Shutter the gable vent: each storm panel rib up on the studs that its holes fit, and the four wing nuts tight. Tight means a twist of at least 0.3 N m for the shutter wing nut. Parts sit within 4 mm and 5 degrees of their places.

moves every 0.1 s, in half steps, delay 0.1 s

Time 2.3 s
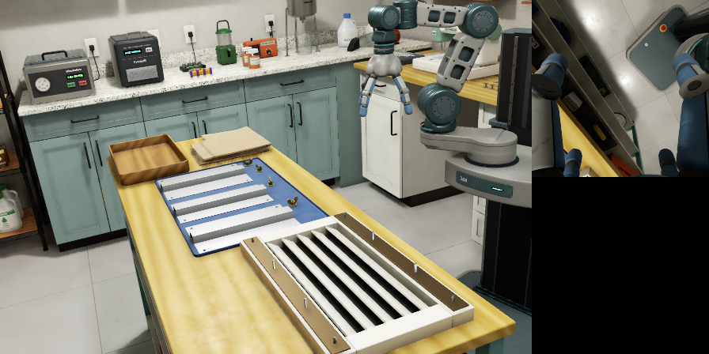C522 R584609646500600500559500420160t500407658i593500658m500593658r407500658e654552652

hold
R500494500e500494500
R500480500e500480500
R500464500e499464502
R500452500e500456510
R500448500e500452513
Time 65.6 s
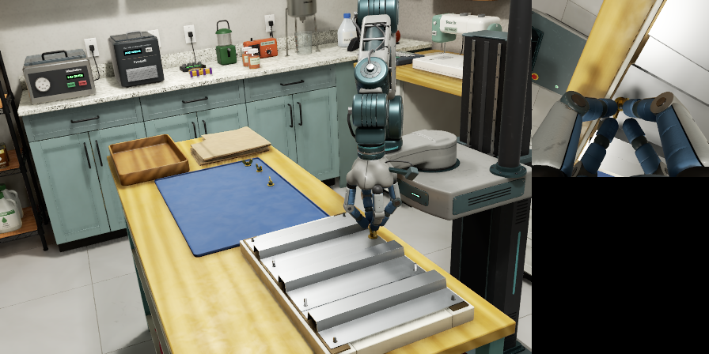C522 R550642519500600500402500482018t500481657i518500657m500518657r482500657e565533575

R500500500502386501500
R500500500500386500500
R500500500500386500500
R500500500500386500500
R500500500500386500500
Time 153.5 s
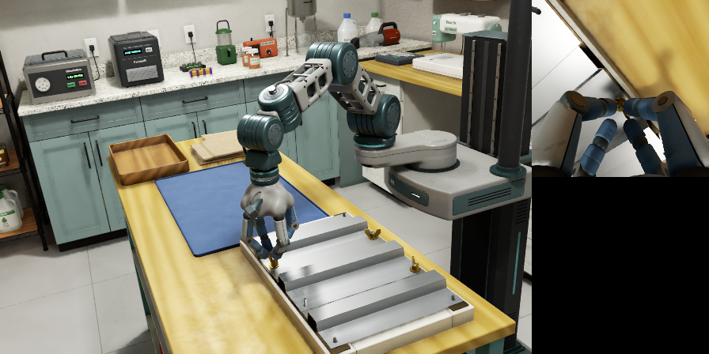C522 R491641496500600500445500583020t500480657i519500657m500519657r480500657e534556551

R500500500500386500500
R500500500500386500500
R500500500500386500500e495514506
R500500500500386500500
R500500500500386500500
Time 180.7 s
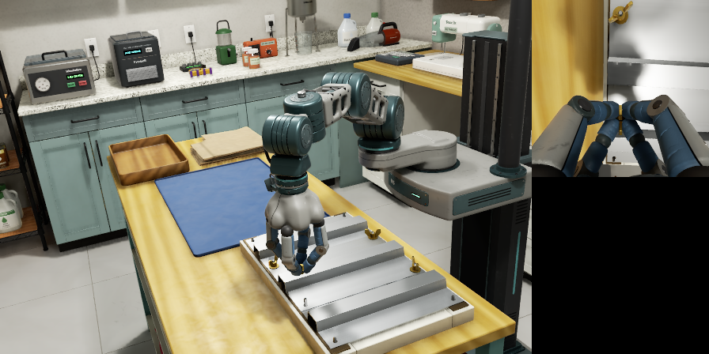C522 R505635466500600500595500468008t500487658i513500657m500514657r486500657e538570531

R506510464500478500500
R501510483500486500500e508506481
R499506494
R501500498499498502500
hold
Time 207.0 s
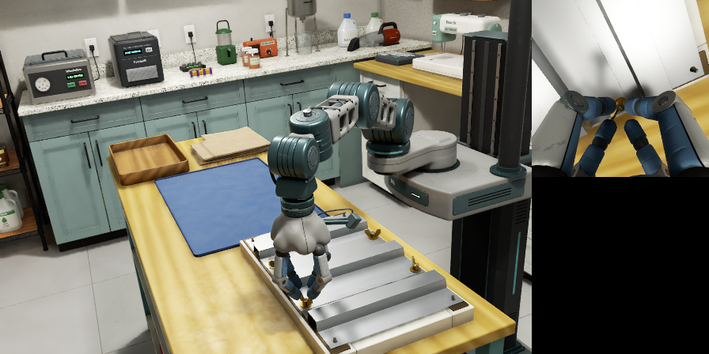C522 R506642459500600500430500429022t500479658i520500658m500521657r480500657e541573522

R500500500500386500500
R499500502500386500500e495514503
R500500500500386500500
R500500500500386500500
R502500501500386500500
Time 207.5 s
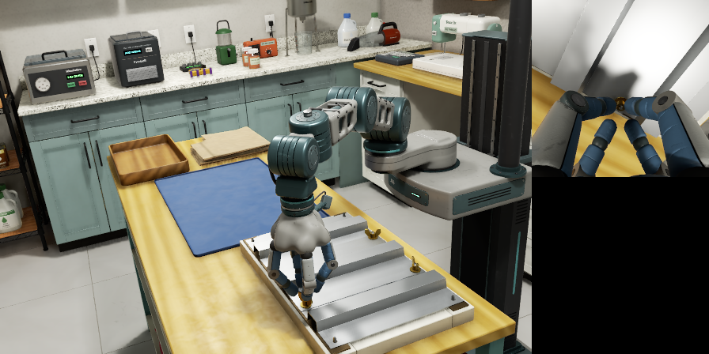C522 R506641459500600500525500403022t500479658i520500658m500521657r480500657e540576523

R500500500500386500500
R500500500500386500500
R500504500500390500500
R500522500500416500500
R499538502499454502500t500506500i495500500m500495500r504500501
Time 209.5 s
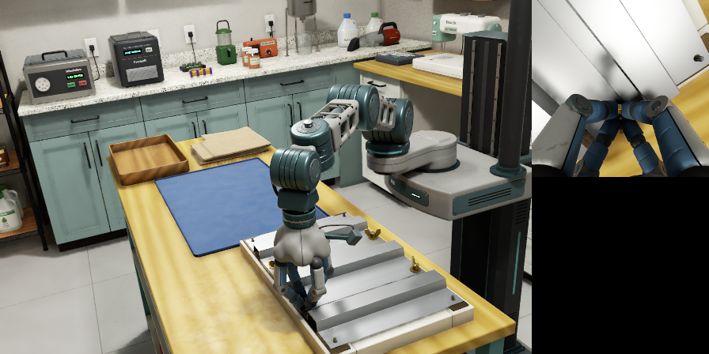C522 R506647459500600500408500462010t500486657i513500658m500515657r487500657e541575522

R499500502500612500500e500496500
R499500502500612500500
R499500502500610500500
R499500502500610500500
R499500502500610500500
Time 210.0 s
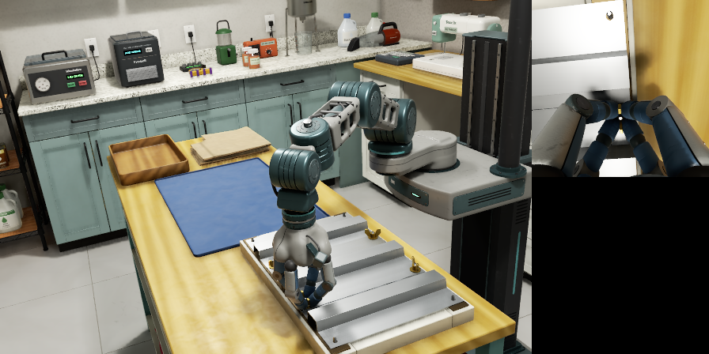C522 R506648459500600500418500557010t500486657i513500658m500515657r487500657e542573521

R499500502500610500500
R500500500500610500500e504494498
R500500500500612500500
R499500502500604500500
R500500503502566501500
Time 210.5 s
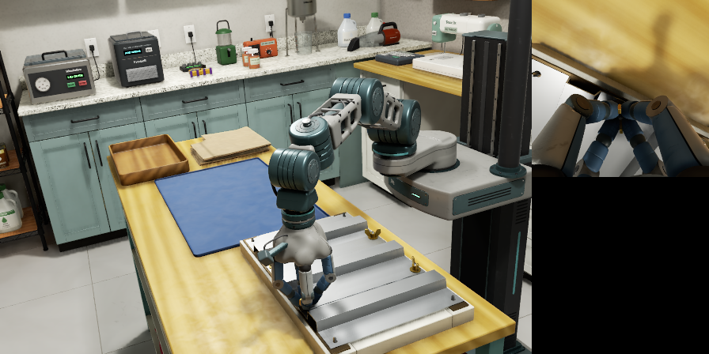C522 R506648459501600500503500600009t500486657i513500658m500514657r487500657e543571520

R500500503502526501500
hold
hold
R500478500500488500500t500504498i490500495m500493497r509500495
R500460500500470500500t500501499i496500498m500498499r503500498
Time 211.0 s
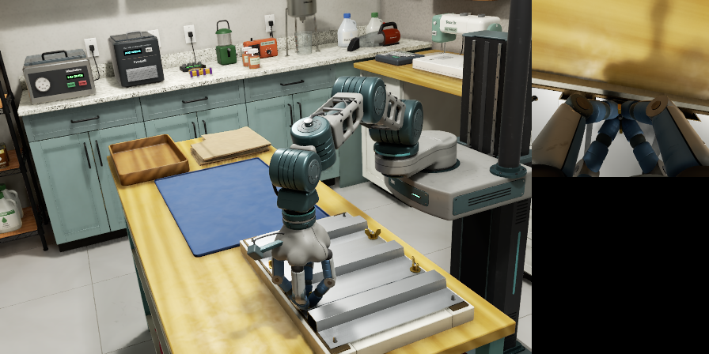C522 R506647459500600500523500597009t500486657i513500658m500514657r487500657e544570519

R500460500499436502500t500499500i501500500m500502500r499500500
R502472501497404500500t500497500i504500500m500505500r495500501
R502496501501388498500t500494501i509500501m500507501r491500501e491512505
R498504499501386498500i508500500
R500502500500386500500t500496501
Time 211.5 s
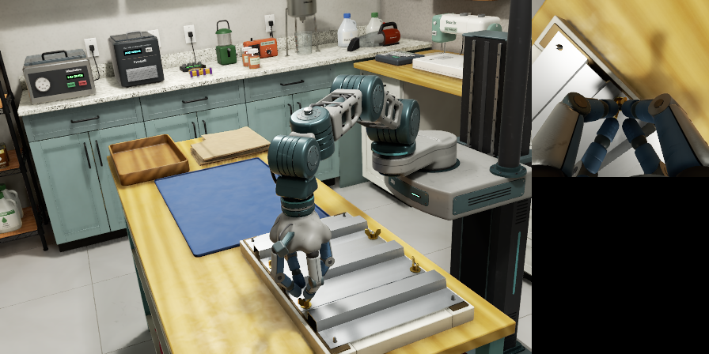C522 R506642459500600500452500588017t500482657i517500658m500518657r483500657e543569521

R502500501500386500500
R502500501500386500500m500501500
R500500500500386500500e495512506
R499500502500386500500
R499500502500386500500
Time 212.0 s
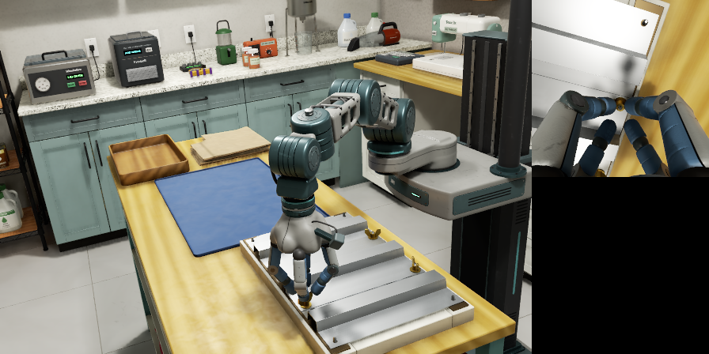C522 R506642459500600500400500504022t500479658i521500657m500520657r479500657e542572522

R500500500500386500500
R500500500500386500500e493514499
R500500500501386498500
R500500500500386500500
R500500500500386500500
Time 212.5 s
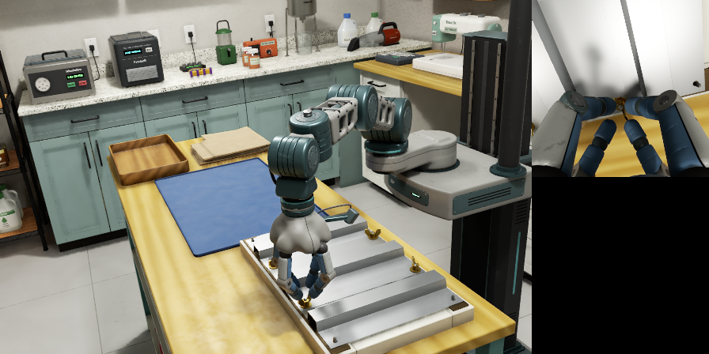C522 R506642459500600500445500416022t500479658i521500657m500520657r479500657e540575522

R500500500500384500500
R500500500500386500500
R502500501500386500500
R502500501500386500500
R500500500500386500500
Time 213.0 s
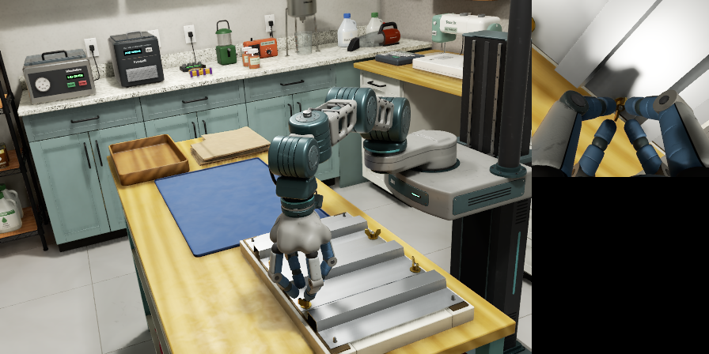C522 R506642459500600500544500410022t500479658i521500657m500520657r479500657e540576523

R500500500500386500500
R499502502500390500500
R500522500499416502500
R501540498500454500500t500505500i495500500m500496500r504500500
R500532500500520500500
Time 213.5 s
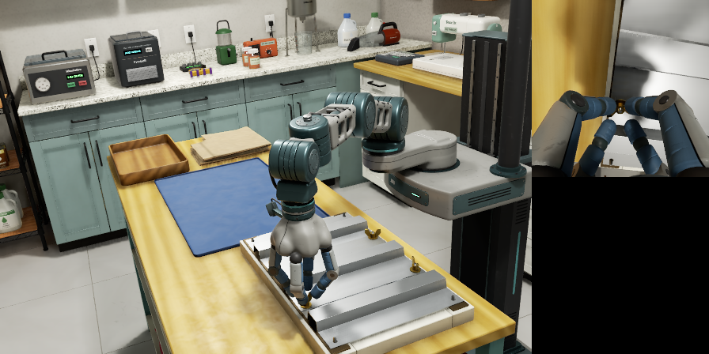C522 R506645459500600500597500477022t500480658i521500657m500520657r479500657e539579523

R500512500500578500500t500506499r504500500
R500500500500606500500t500506499m500496500r499500500e502494501
R500500500500612500500t500505500i501500500m500496500r499500500
R500500500500614500500t500499500i501500500m500496500e502496501
R500500500500614500500t500501500i498500500m500499500r501500500
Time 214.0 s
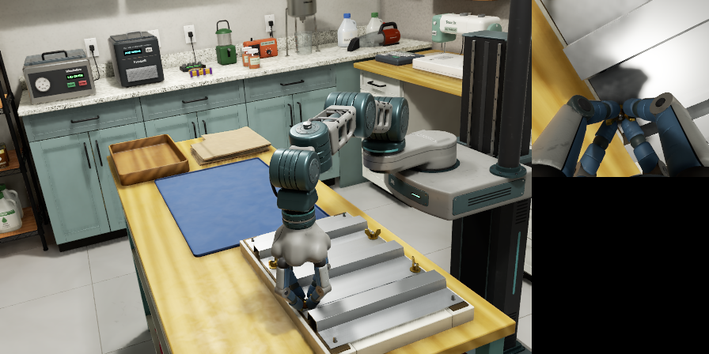C522 R506647459500600500557500418010t500486658i518500658m500515657r481500657e539579523

R500502500500614500500t500506496i489500495m500493496r509500496
R499502502500612500500t500512494i482500491m500486492r517500492e500496500
R500500500500612500500t500515492i478500488m500480488r521500489
R500500500500614500500i482500490r519500490
R500500500500614500500r516500490
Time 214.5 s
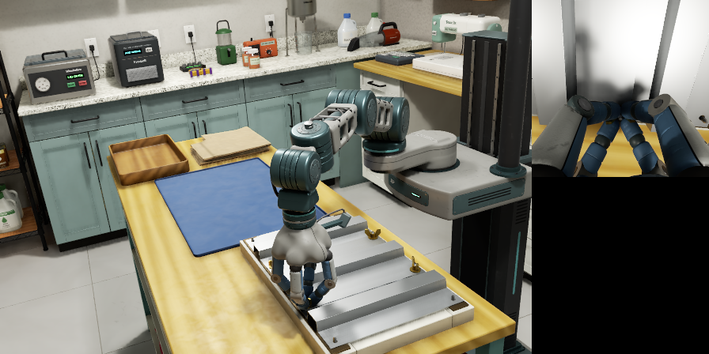C522 R506648459500600500459500409007t500488657i513500656m500514657r485500656e540577523

R497500500500612500500t500513493i484500491r516500491
R499500502500612500500
R499500502500614500500
R499500502500614500500e500498500
R499500502500612500500
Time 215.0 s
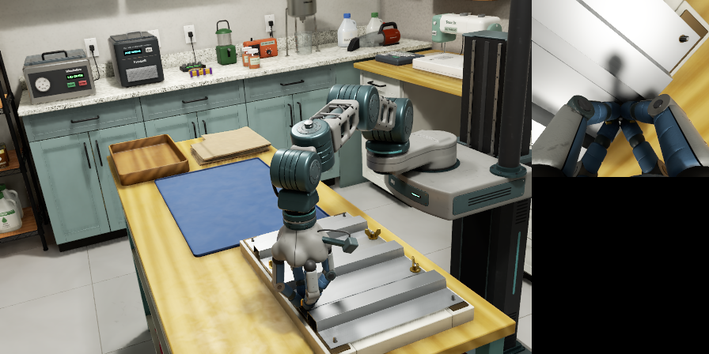C522 R506648459500600500401500487007t500488657i513500656m500513657r485500656e541575522

R499500502500612500500
R499500502500614500500
R499500502500614500500
R499500502500612500500
R499500502500606500500
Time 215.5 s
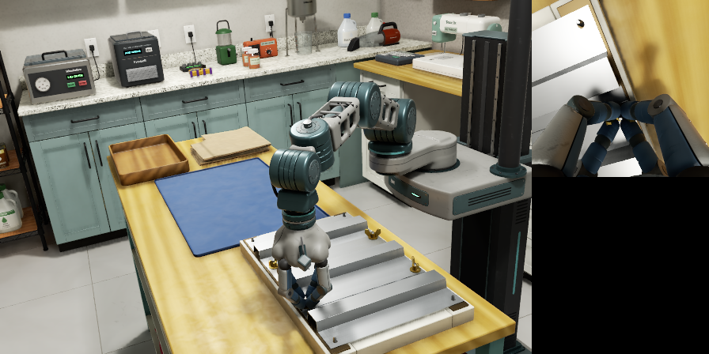C522 R506648459500600500437500577006t500488657i513500656m500513656r485500656e541573521

R499500502500596500500
R500500503500580500500e500498503
R500500503500562500500
R499500502500538500500
Rr518499490
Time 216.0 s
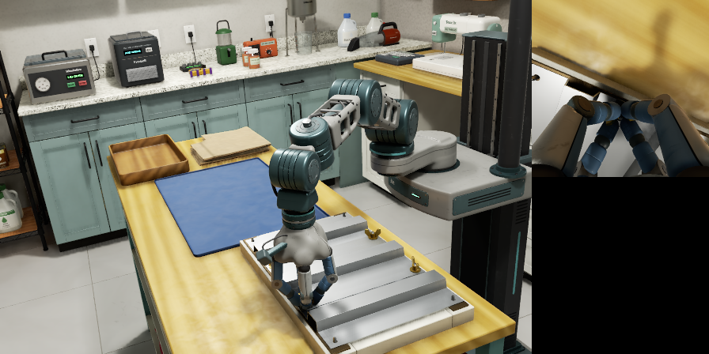C522 R506648459500600500501500600006t500488657i514500657m500513656r484500657e542571521

hold
hold
R500496503500488500500t500507497i491500496m500490495r509500496
R500490503500474500500t500501500i501500500m500499500r499500500
R500490503500480500500t500498500i502500500m500502500r498500500
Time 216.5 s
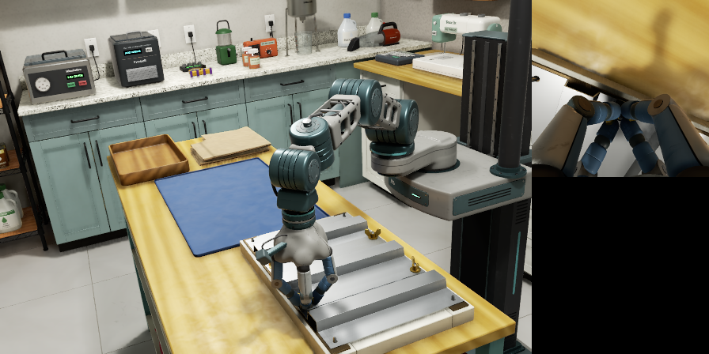C522 R506648459500600500496500600007t500488657i514500657m500513656r484500657e542571521

Rt500496500i504500500m500504500r495500500
Rt500497499i504500500
R500496500r498500500
Ri501500499r501500500
Ri501500499r502500500
hold
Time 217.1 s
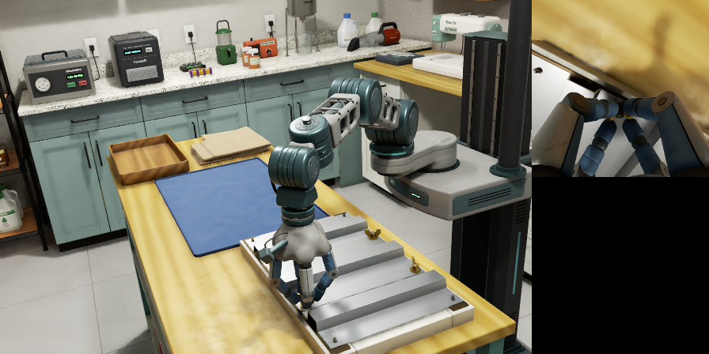C522 R506646459500600500491500600015t500483657i519500657m500517657r481500657e542571521

R501498498
R502498497t500498500i500500501m500501500
Rm500502500r499500500
Rt500497501i500500501
hold
hold
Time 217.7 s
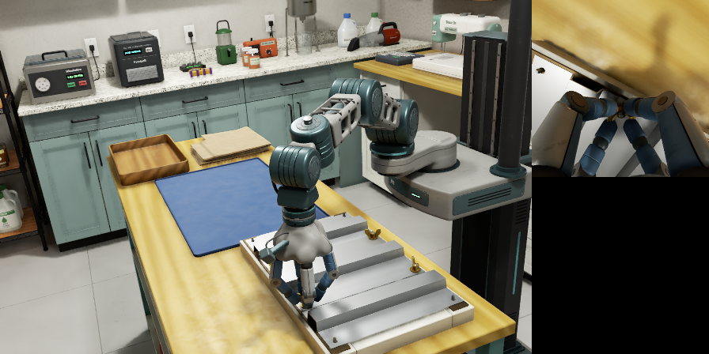C522 R506646459500600500491500600019t500481657i519500657m500519657r481500657e542571521

R499484502
R499462502m500501501
R503436502
R512420504t500494500i506500500m500507501r494500501
R528416510t500482500i518500500m500518500r482500501
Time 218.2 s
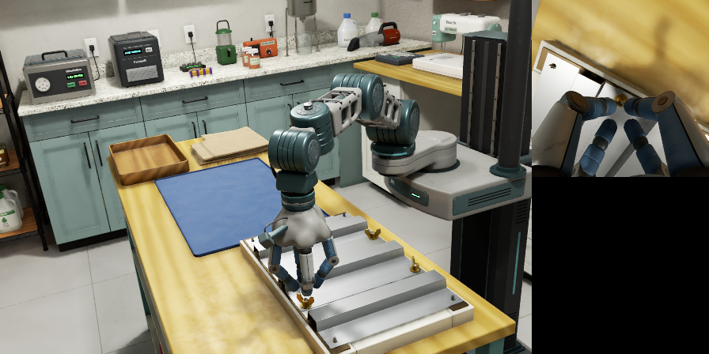C522 R506637459500600499491501600021t500480658i520500657m500520658r480500657e543569521

R540424517t500471500i530500500m500529500r471500500
R543440519t500466500i537500500m500536500r463500500
R539456515t500462500i540500500m500539500r460500500
R528470510t500463499i541500499m500541499r459500499
R518480506t500467500i533500500m500534500r466500500
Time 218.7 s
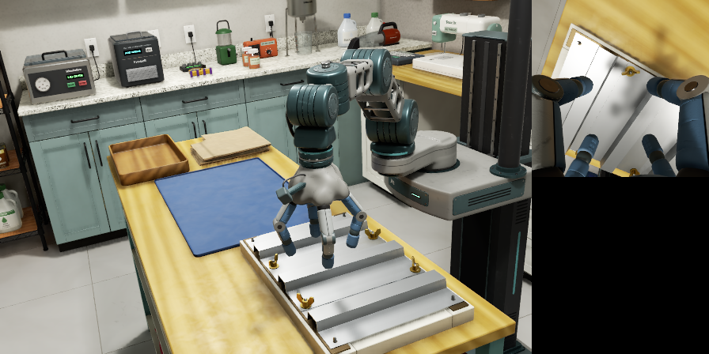C522 R516621463500600499491501600107t500436658i562500658m500562659r438500659e549557527

R509492505i525500499m500525499r475500499
R503498502t500488499
Rm500506499
hold
Rt500499500
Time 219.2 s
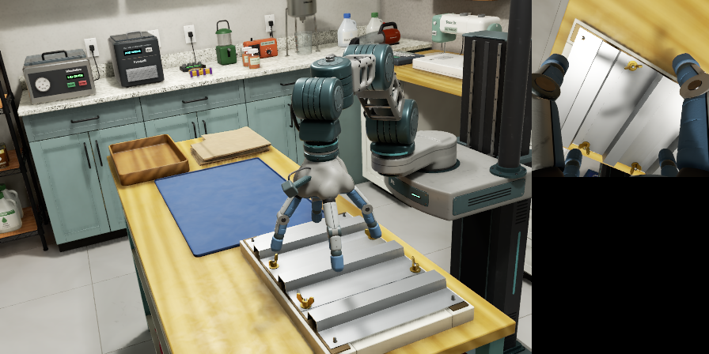C522 R518619463500600500490500600160t500407657i593500657m500593658r407500658e550555528

hold
hold
R499500502
hold
hold
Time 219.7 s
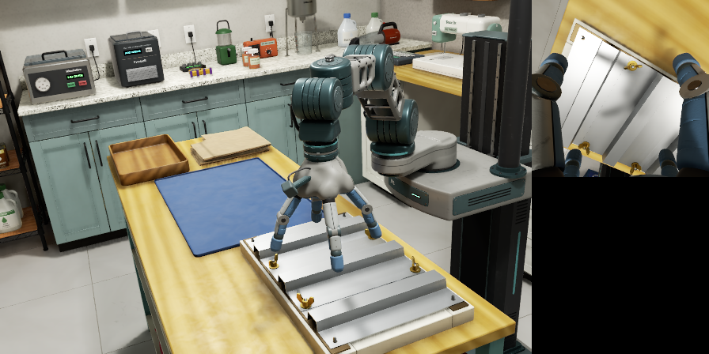C522 R518619463500600500491500600160t500406657i594500657m500593658r407500658e550555528

hold
hold
hold
hold
hold
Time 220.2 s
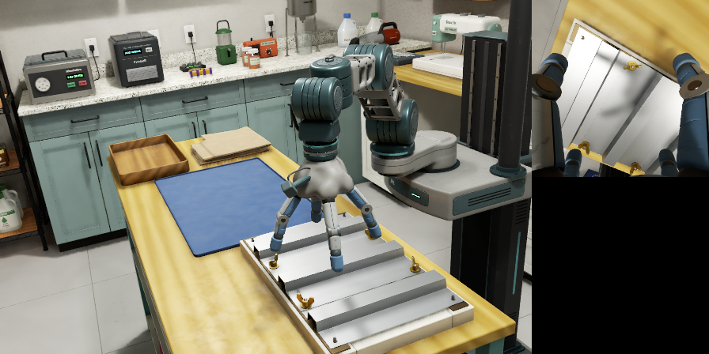C522 R518619463500600500491500600160t500406657i594500657m500593658r407500658e550555528

done
